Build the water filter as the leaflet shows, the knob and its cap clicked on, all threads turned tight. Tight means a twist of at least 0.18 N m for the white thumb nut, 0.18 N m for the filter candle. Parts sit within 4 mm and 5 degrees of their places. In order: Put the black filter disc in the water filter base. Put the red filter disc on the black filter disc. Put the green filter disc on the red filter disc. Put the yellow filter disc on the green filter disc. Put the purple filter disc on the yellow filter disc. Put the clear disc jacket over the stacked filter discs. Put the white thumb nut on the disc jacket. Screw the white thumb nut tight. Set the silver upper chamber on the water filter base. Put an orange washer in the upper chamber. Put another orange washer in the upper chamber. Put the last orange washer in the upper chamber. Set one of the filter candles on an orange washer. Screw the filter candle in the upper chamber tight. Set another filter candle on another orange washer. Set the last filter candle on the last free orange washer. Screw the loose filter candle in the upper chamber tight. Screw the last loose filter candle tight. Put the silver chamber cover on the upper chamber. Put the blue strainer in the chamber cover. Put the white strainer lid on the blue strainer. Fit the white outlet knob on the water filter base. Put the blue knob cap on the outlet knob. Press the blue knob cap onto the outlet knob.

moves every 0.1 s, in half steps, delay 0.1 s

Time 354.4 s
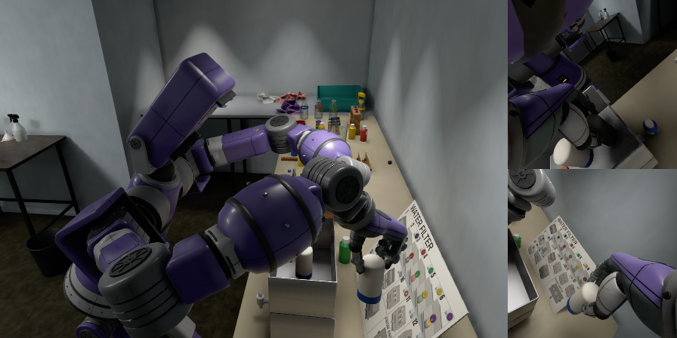C526 R548613376500600500594500533034t515523624i524572625m507572625r490543556e461585336 L528645446499600499587500451034t516478624i524429625m506428625r490460560e517590494

L497500500503522500500
Lt500473492r500499498
L497500500
Lt500480495i499509498m500509497
Lt500493499i500503499m500503499r500500501
L497500500500496500500t500501500i500499500m500499500
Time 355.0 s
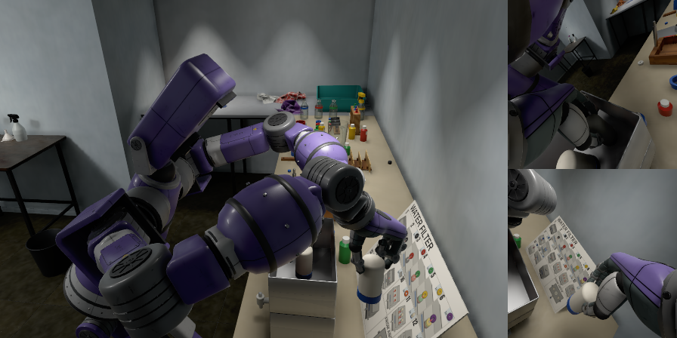C526 R548613376500600500594500533034t515523624i524572625m507572625r490543556e461586336 L528645446500600500577500436034t516478624i524429625m506428625r490458557e516590492

L497500500500492500500t500501500i500499500m500499500r500501501
L498500499500484500500t500501500i500498500m500498500e498496506
L500496500500448500500t500501500i500497500m500497500
L502490501500412500500t500503500i500496500m500496500e498494545
L500488503500394500500e493492569
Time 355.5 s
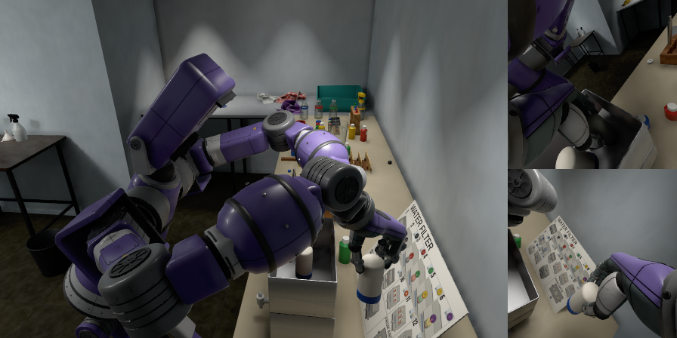C526 R547613375500600500594500533034t515523624i524572625m507572625r490543556e461585336 L528644446500600500591500459041t516482624i524426625m506425625r490459558e516589497

L500486503500390500500r500500502e489490582
L499492502500388500500t499501500r500501505e487504596
L500496500500388500500t499500500r500501506e481514604
L499506502500390500500r500501505
L500510503498390499500i499499500r500500504
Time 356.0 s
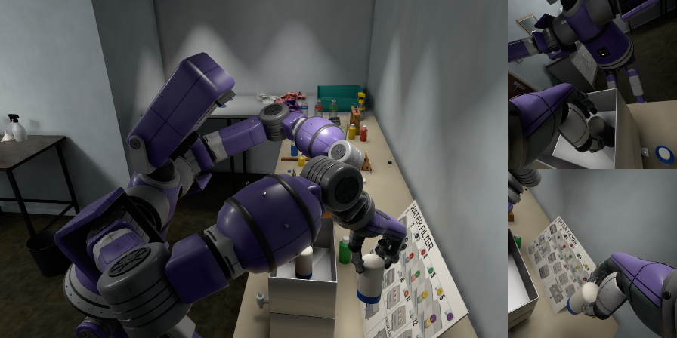C526 R548613376500600500594500533034t515523624i524572625m507572625r490543556e461586336 L528643446500600501583500556045t516484624i524424625m506423625r490460563e512590521

L500510500498390499500m501500500
L498510499498398499500e455474568
L497506500497436500500e469476537
L499502502497474500500
hold
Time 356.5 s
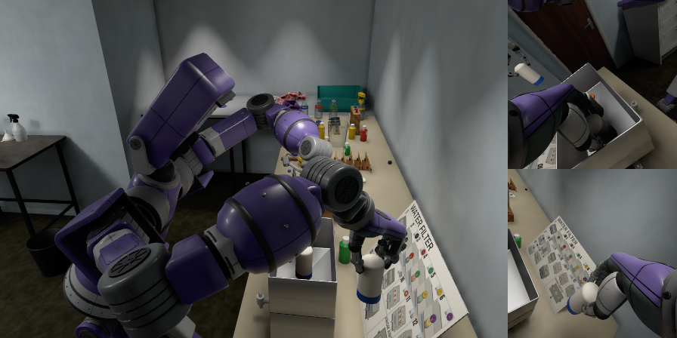C526 R547613376500600500594500533034t515523624i524572625m507572625r490543556e461585336 L527645446499600500519500598044t514482624i523423625m507423625r490460566e504585534

hold
L500502503498502499500t501498500i500502500m500503500
L500502503498506499500t500495500i500508500m500508500
L500502503500514500500i500510500m500510500
L500500500500520500500t500496500i500504500m499500500
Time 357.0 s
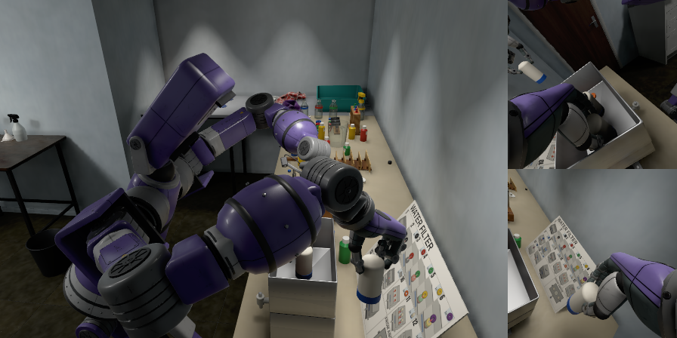C526 R547613376500600500594500533034t515523624i524572625m507572625r490543556e461585336 L528645446500600500521500598038t515479624i523426625m507426626r490460566e504586534

L500500500500518500500t500493498m500504498
L500502503500518500500t502477494i499508498m499510496r500500498
L500500503500526500500t503464487i498516495m499518493r500500497
L500500500500536500500t503463486i498519495m499520493e517510475
L500500500500542500500t503463485i498520494m500521492r500500497
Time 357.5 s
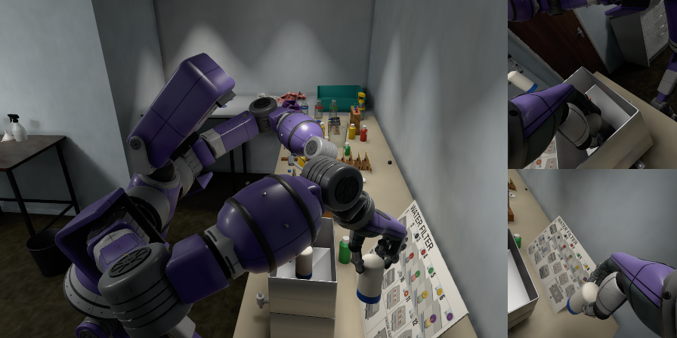C526 R548613376500600500594500533034t515523624i524572625m507572625r490543556e461585336 L528645446500600500542500591034t516476624i523427625m505427625r490460564e507589531

L500500500500544500500m500520493r500500497
L498500499500542500500
L498500499501544498500r500500497e516502463
L498500499500544500500
L498500499500544500500r500499497
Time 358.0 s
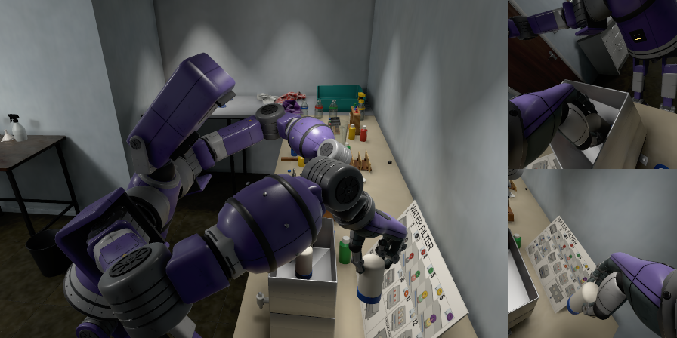C526 R548613376500600500594500533034t515523624i524572625m507572625r490543556e461585336 L528645446500600500574500567034t516476624i523428625m505427625r490460560e512592522

L498500499500542500500
L498500499500542500500
L497500500500544500500t500463485r500499499e513502460
L497500500500544500500
L497500500502544501500
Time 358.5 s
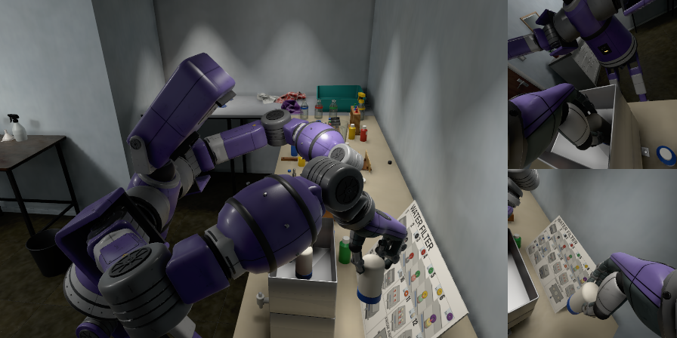C526 R548613376500600500594500533034t515523624i524572625m507572625r490543556e461585336 L528645446500600499594500533033t519477624i523428625m505429625r490458557e516594512

L499500502502542501500t497463485m501518493r500499499e506498463
L498500503500534500500
L498498503501522498500t493463485
L499500502500494500500
Lt490463485m501516494
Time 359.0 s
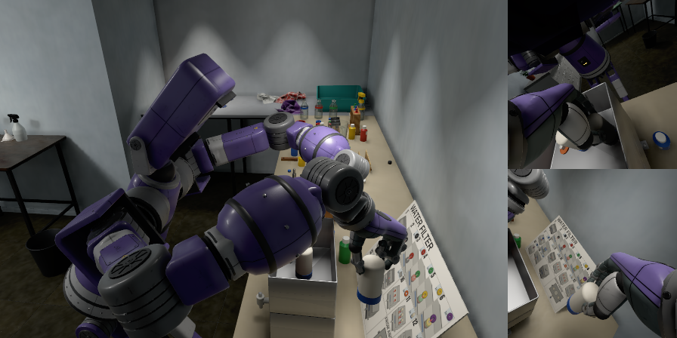C526 R548613375500600500594500533034t515523624i524572625m507572625r490543556e461585336 L528645445500600500600500507033t523477624i522428625m505430625r490457556e517594507

hold
hold
Lt491463485m501517493
Lt495477493i500512497m501511496
Lt499496500i500502500m500502500
Lt500501500i500499500m500499500
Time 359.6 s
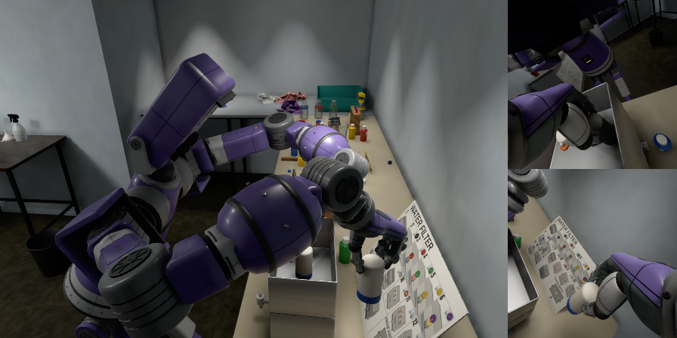C526 R548613376500600500594500533034t515523624i524572625m507572625r490543556e461585336 L528645446500600499599500513034t521477624i523427625m505429625r490457556e517594508

Lt499501500i500498500m500498500
Lt499501500i500498500m500498500
Lt499501500i500497500m500498500
Lt497506500i500495500m500495500r500501503
Lt495506500i500497500m501495500r500502506
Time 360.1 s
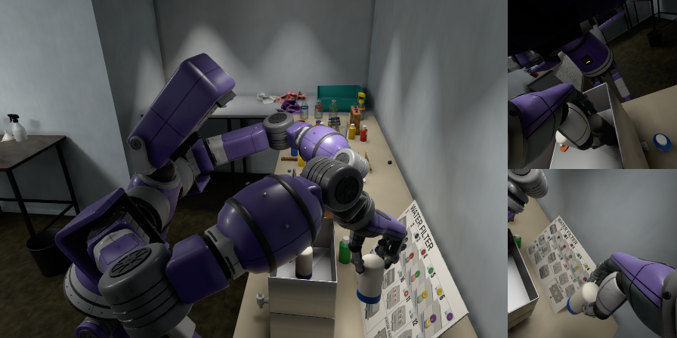C526 R548613376500600500594500533034t515523624i524572625m507572625r490543556e461585336 L528645446500600499599500512041t521481624i523423625m505425626r490457556e517594507

Lt495503500i501500500m501497500r500503507
Lm501500500r500501506
R500500500 Lr500500504
Lt499499500r500500503
hold
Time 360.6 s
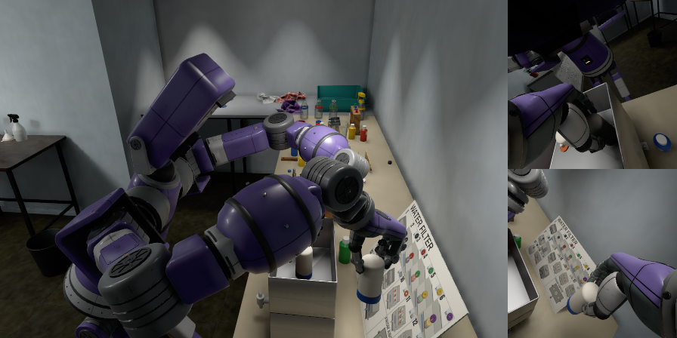C526 R548613376500600500594500533034t515523624i524572625m507572625r490543556e461586336 L528645446500600499599501512045t515484624i524423625m506423626r490460566e517594507

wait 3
L501500498
hold
hold
R480498525 L500464500
R458496553 L499432502500496500500e490464500
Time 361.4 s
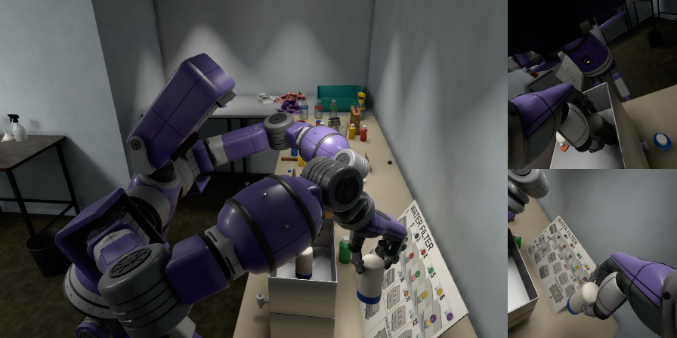C526 R546613378500600500594500533034t515523624i524572625m507572625r490543556e460585336 L528642446499600499599501512045t515484624i524423625m506423626r490460566e516593507

R440494575 L499428512500482500500
R429494587 L503444524500466500500
R427496593 L506468526500450500500
R429502592 L504486525502440501500e476490569
R436532582e507500505 L504496525502434501500e473488574
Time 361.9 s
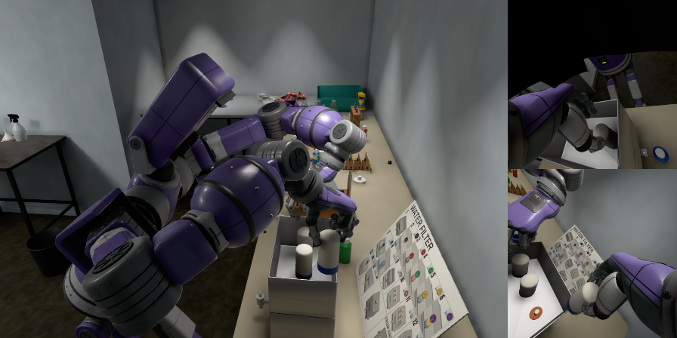C526 R528612400500600500594500533034t515523624i524572625m507572625r490543556e457581336 L529630451500600500589500546045t515484624i524423625m506423626r490460566e512587518

R448564564 L505498528500432500500e466490576
R472590534 L507502529500432500500e463500577
R492596511 L507502529500434500500e460498572
R500584500 L507504529500434500500e457500568
R501560498500498500500 L504502529500434500500e453496564
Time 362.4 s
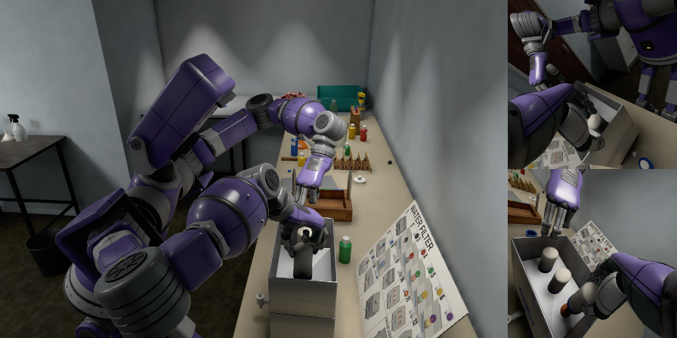C526 R521634409500600500594500533034t515523624i524572625m507572625r490543556e460588335 L530630458500600500544500590045t515484624i524423625m506423626r490460566e501585538

R500534500 L503504531500434500500e455508561
Rt503525492i499488497m499488496 L505502531500434500500e455512557
L505502531500434500500e457514551
L505504531500432500500e459516545
L505504531500432500500e464524541
